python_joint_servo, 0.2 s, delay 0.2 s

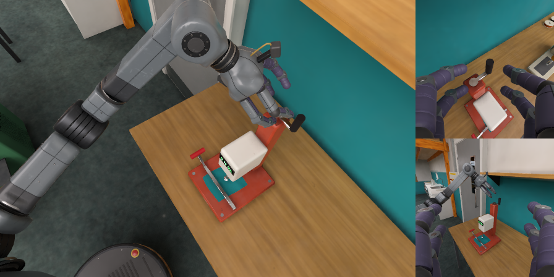R joints 32 48 39 118 -70 88 -102, 417 -299 1451, 63 78 -7, 78 -62 4, 151, tips 22 -87 176, 22 87 176, -22 87 176, -22 -87 176. L joints 92 27 -41 60 -107 87 -101, 814 94 1366, 57 -46 -68, -62 -78 0, 63, tips 22 41 176, 22 -41 176, -22 -41 176, -22 41 176. Torso joints 609. Camera 473 -88 1845, 27 36 -89, 83 -56 3
right.servo_j([0.561, 0.844, 0.687, 2.061, -1.218, 1.537, -1.775])
right.gripper.move(0.151)
right.move_thumb(0.022, -0.087, 0.176)
right.move_index(0.022, 0.087, 0.176)
right.move_middle(-0.022, 0.087, 0.176)
right.move_ring(-0.022, -0.087, 0.176)
left.servo_j([1.614, 0.463, -0.715, 1.051, -1.873, 1.520, -1.764])
left.gripper.move(0.063)
left.move_thumb(0.022, 0.041, 0.176)
left.move_index(0.022, -0.041, 0.176)
left.move_middle(-0.022, -0.041, 0.176)
left.move_ring(-0.022, 0.041, 0.176)
torso.move(0.609)

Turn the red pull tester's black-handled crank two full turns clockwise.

left.servo_j([1.581, 0.414, -0.747, 1.021, -1.898, 1.447, -1.761])
left.gripper.move(0.040)
left.move_thumb(0.022, 0.027, 0.174)
left.move_index(0.022, -0.025, 0.174)
left.move_middle(-0.022, -0.025, 0.174)
left.move_ring(-0.022, 0.025, 0.174)
